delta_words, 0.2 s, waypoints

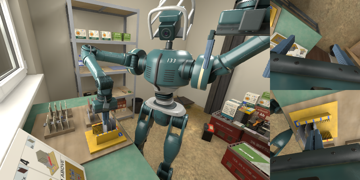R -132 378 514, -1 100 1, -86 0 -51, 2. L 245 44 295, 0 100 0, 80 0 -59, 110. Base. Camera 1350, 2 36 93, 100 -5 0

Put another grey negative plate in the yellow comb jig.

R right 0 open 13 L right 0 B500500500
